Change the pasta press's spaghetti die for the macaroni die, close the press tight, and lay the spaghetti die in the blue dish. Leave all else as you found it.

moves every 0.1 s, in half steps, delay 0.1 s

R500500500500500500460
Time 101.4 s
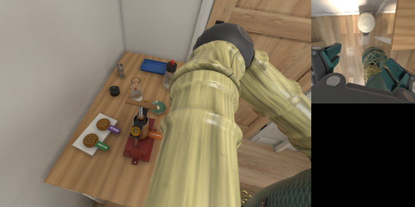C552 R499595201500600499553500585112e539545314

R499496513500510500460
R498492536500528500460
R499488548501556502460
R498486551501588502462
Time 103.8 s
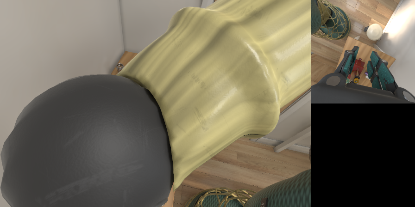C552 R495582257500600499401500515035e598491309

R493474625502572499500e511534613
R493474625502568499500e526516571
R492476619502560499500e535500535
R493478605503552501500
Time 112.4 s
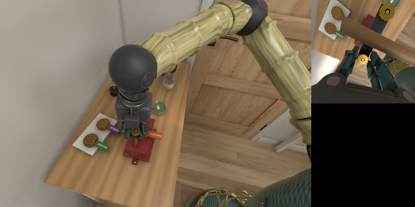C552 R495607301500600500598500482034e584552382

R499498498499606503500e513464486
R501498497499606503500
R500500500498606501500
R500498500498606501500
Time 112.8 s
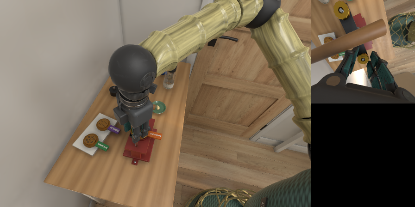C552 R495607301499600500562500422034e587543379

R500498500500606500500
R500498500500608500500
R499500498500608500500
R499500498499610503500e515454470
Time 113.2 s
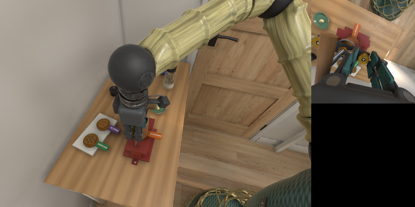C552 R495607301500600500476500403034e590532373

R500498500499612503500
R502498499498612501500
R499498498500612500500
R499498498500612500500
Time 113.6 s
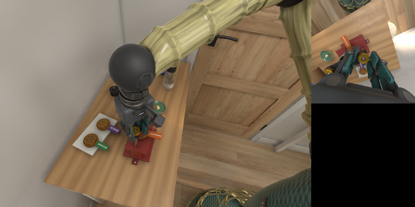C552 R495607301500600500412499453034e594522365

R500498500500612500500
R502500499498612501500
R501500497498612501500
R500498500500612500500e512450432
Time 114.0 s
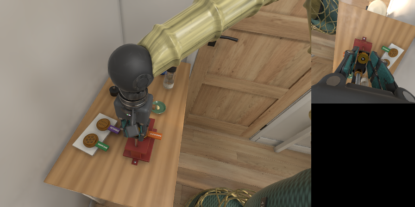C552 R495607301500600500403500525034e597509352

R500498500500578500500
R500500500501532502466
hold
hold
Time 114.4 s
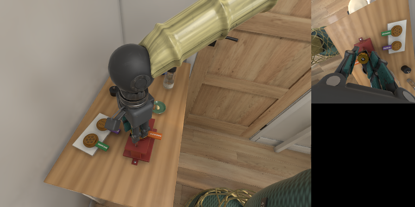C552 R495607301499600500441500581034e599502342

hold
R500498500500498500500
R500498500500466500500
R500498500502420499500
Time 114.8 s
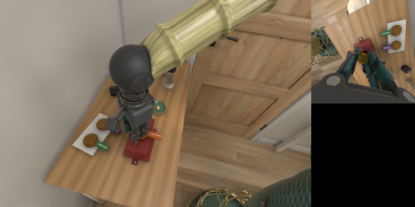C552 R495607301499600500441499580026e599502342

R500498500501394497500
R501498502499390498500
R501498502500390500500
R501498502500388500500
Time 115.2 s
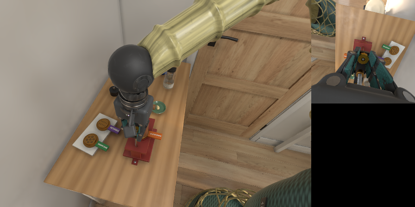C552 R495607301500600501403500523026e596511355

R501498502501388497500
R501498502502388499500
R501498502502388499500
R501498502501390497500
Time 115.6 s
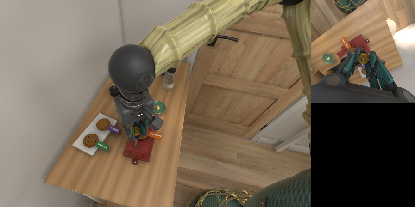C552 R495607301499600500419499442026e593523367

R501498502502388499500e482558538
R501498502502388499500
R501498502502392499500
R501498502502394499500
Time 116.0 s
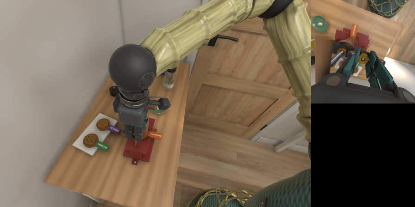C552 R495607301499600500479500402026e590535375

R501498502502394499500
R501498502504394498500
R501498502504394498500
R501498502503394501500e486544517
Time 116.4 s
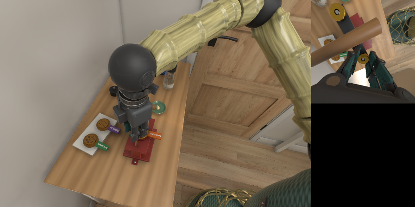C552 R494607301500600499564500424026e586545380

R501498502503394501500
R501498502502394499500
R501498502502392499500
R501498502502394499500
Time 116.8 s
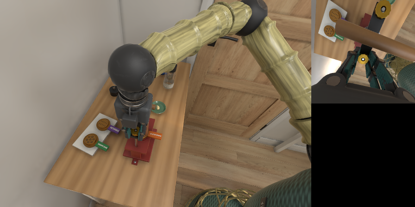C552 R494607301500600500599500483026e583554383

R501498502502394499500
R501498502502394499500e486538508
R501498502502394499500
R501498502503394501500
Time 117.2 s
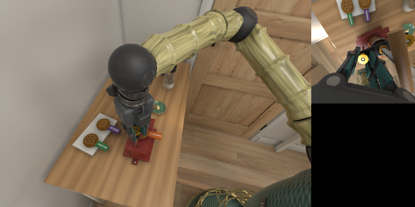C552 R494607301500600499574501567026e580562385

R501498502503394501500
R501498502502394499500e486532504
R501498502502392499500
R501498502503394501500
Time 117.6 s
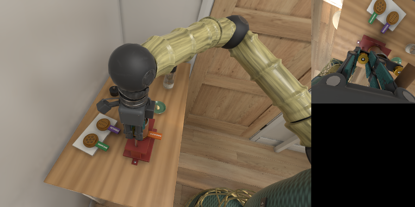C552 R494607301500600499503501600026e578569386

R501498502504398500500e487528499
R501498502504430500500
R501498502503470501500
hold
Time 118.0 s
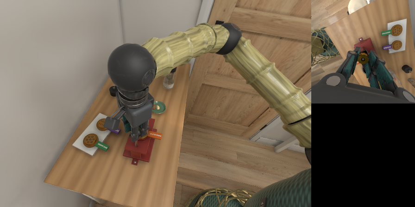C552 R494607301500600499438500579026e575575386

hold
R501498502503500501510
R501498502503500501508
hold
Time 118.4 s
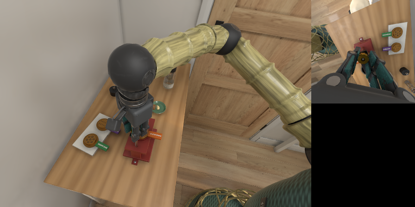C552 R494607301500600499436500577026e575575386

hold
R500502496500514500500
R501502497500552500500
R499500498500586500500
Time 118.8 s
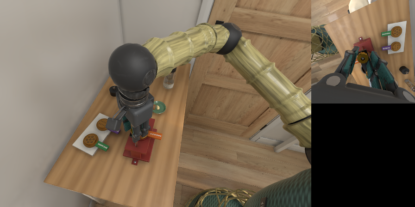C552 R495606301499600500437499578034e576575386

R499498498498602501500e510472498
R501498497498604501500
R500498500498604501500
R500498500500602500500e509474496
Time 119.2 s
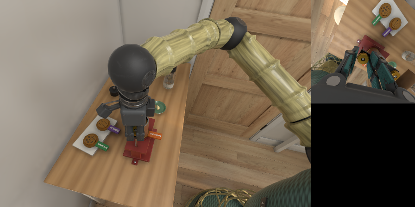C552 R495607301500600500506500600034e578568386

R500500500500602500500
R500500500501602502500
R500498500499604503500
R502498499498604501500
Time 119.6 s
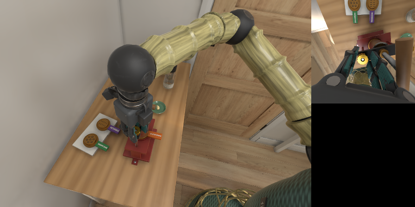C552 R494607301500600501574500567034e580561385

R500500500498604501500e512468493
R499498498500604500500
R499498498498606501500
R500498500499606503500
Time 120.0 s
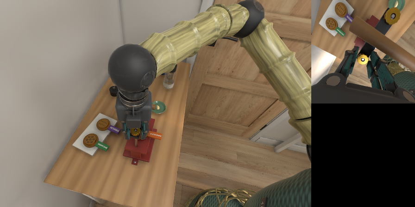C552 R495607301500600500600500504034e583554383

R502500499498608501500e514464487
R500498500500608500500
R500498500500608500500
R499498498499608503500
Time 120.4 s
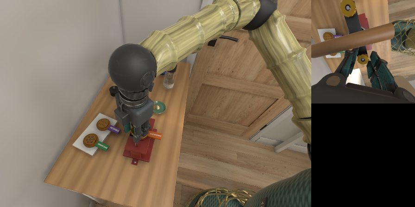C552 R495607301500600500564500423034e586545379

R502500499499608503500
R500500500500608500500e514458477
R499498498500608500500
R499498498498606501500
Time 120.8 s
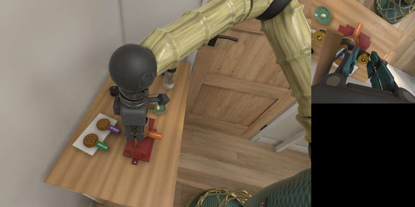C552 R495607301500600500487500401034e589535374

R500498500498608501500
R500500500500610500500
R500500500500612500500e515450459
R501498497501612502500
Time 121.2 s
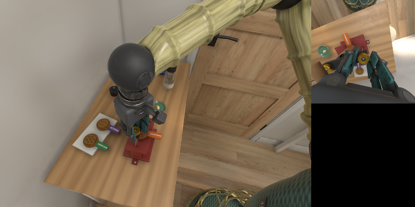C552 R495607301500600500419500442034e593524367

R502498499499614503500
R499498498498616501500
R499498498500618500500
R500500500500620500500
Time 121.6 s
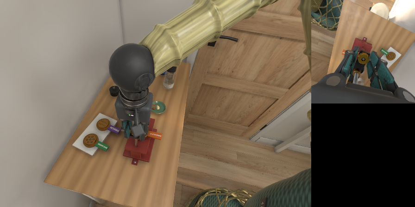C552 R495607301499600500401500513034e596512356

R502498499500592500500
R500498500500542500500
R499500503500510500466
hold
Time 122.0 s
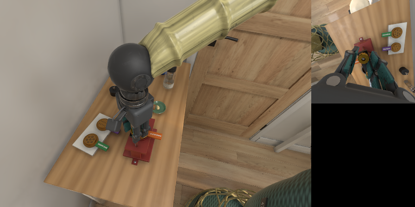C552 R495606301500600500436500577034e598503343

hold
hold
R500498500500472500500e498516525
R500498500500426500500
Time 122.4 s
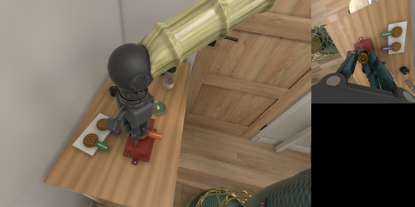C552 R495607301500600500437500578026e599503343

R500498500500392500500
R500498500500382500500
R500498500500384500500
R500500500502384499500
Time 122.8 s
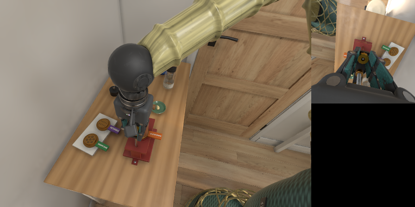C552 R495607301500600500404500529026e596513356

R501500502502386499500
R501500502502388499500
R501500502502390499500
R501500502502390499500
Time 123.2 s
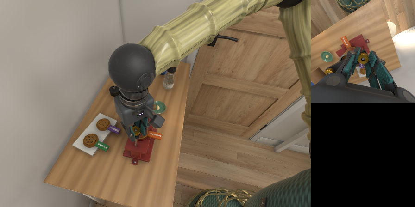C552 R494607301499600500416499446026e593525368

R501500502502392499500e480554535
R501500502502392499500
R501500502504392498500
R501500502504392498500
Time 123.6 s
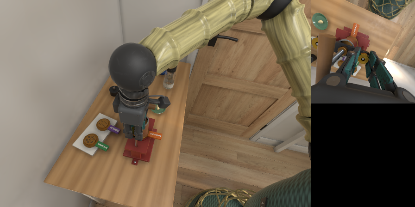C552 R494607301499600499493499400026e589536376

R501500502504392498500
R501500502502392499500
R501500502502392499500e484544518
R501500502503392501500
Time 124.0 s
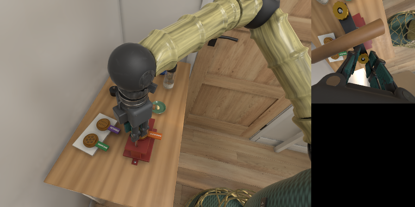C552 R494606301500600499568500427026e586546380

R501500502503394501500
R501500502503392501500
R501500502503394501500e485540511
R501500502503398501500
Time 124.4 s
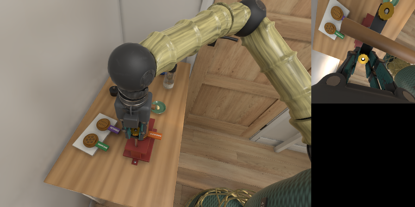C552 R495606301500600499600500500026e583555383

R501500502503398501500
R501500502503398501500
R501500502502396499500e487534506
R501500502502396499500
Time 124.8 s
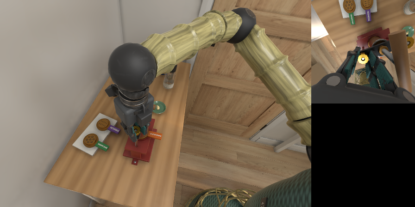C552 R495606301500600500577501563026e580562385

R501500502502398499500
R501500502502398499500
R501500502503398501500e485532500
R501500502503396501500
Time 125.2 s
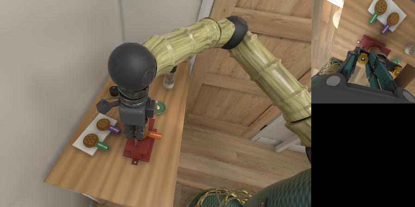C552 R495606301500600499501501600026e578569386

R500500500503400501500
R500500500503432501500
R500500500503474501500
hold
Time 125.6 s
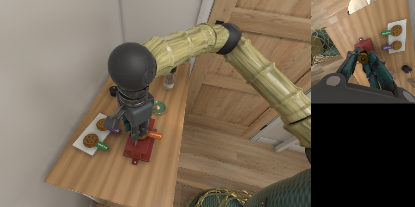C552 R495606301500600499438501579026e575575387

hold
R501500502503500501510
R501500502503500501508
hold
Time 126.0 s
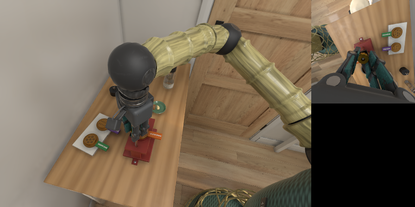C552 R495606301500600499436500577027e575575386

hold
R500500496500516500500
R500500496500556500500e504486498
R499500498500590500500
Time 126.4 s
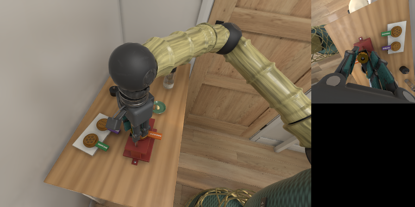C552 R495606301500600500440500580034e576574386

R499498498500602500500
R500498500498604501500e510474498
R500500500499602503500
R500500500498604501500
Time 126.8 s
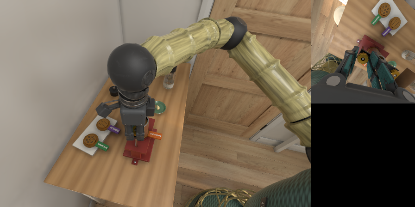C552 R495606301500600500508500600034e577569386

R502498499498604501500
R502498499500604500500e510470493
R500500500500604500500
R497500499498602501500
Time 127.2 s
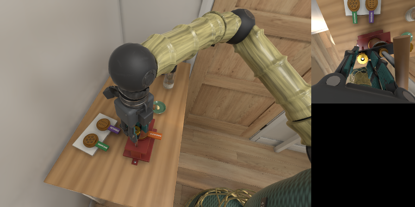C552 R495606301500600500569500572034e580562385

R499498498499602503500
R502498499500604500500
R502498499500608500500e513466490
R500500500499606503500
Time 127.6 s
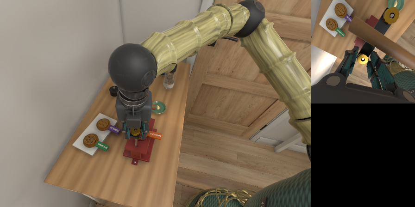C552 R495606301500600500600500492034e583553383

R500500500499608503500
R500498500498608501500
R499498498498608501500
R499500498500606500500e512460482
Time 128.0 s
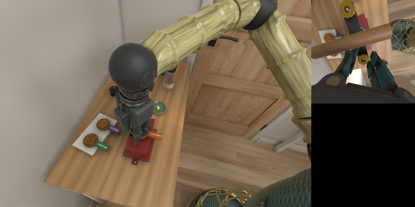C552 R495606301500600500562500422034e586545380

R500498500500606500500
R500498500498608501500
R500498500498608501500
R500500500500606500500
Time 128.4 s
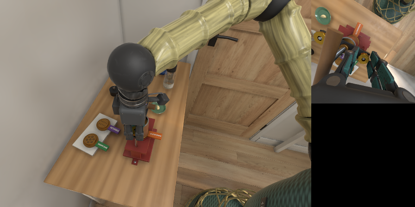C552 R494606301500600500486500401034e589535375

R499500498501610502500
R501498497501612502500e517450464
R502498499498612501500
R500500500498612501500
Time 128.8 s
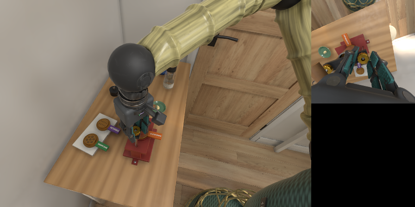C552 R494606301500600500424500435034e593524367

R500498500500614500500
R501498497500616500500
R499498498500616500500
R498500501498618501500
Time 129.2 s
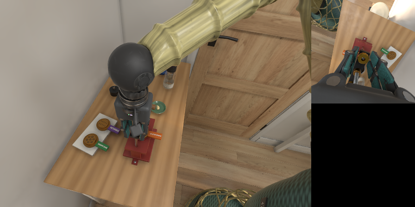C552 R495606301500600500401500515034e596512356

R500498500501588502500
R502498499501538502466
hold
hold
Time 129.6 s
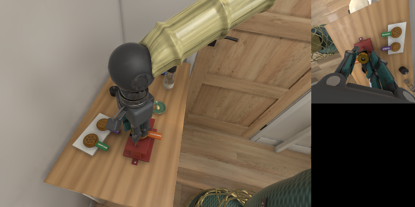C552 R495606301499600500437499578034e599504345

hold
hold
R501500502502468499500
R501500502502420499500e488542558
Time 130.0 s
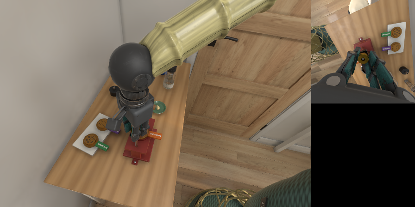C552 R495606301499600500437499578026e599504345

R501500502502390499500
R501500502499382498500
R501500502501384497500
R501500502502386499500
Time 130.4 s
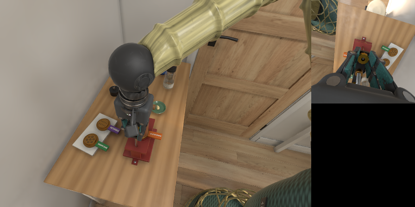C552 R495606301499600500401499516026e596514358

R501500502502386499500
R501500502501386497500
R501500502501388497500
R501500502502390499500
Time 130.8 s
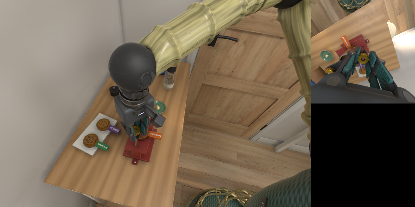C552 R495606301499600500424499435026e593526369

R501500502502394499500e483552531
R501500502502392499500
R501500502504390498500
R501500502504392498500
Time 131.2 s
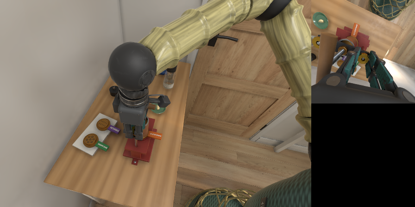C552 R495606301499600499496499400026e589537376

R501500502502392499500
R501500502503394501500e484546520
R501500502503394501500
R501500502503392501500
